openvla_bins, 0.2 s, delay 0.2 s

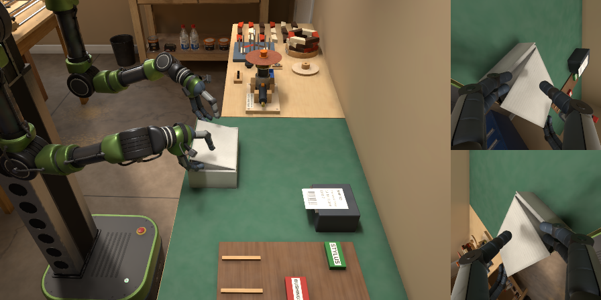R -63 16 1060, 54 40 74, -59 81 0, 48, tips 0 -32 146, 12 31 146, -12 36 147. L -48 -117 1221, 51 84 21, 53 -11 -84, 47, tips 0 31 145, 12 -30 147, -12 -35 147. Base. Camera 813, -3 -77 -64

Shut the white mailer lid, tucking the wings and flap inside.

128 128 128 128 128 128 65 128 128 128 128 128 128 128 127 128 128 128 128 128 128 128 62 128 128 128 128 128 128 128 129 127 128 128 128
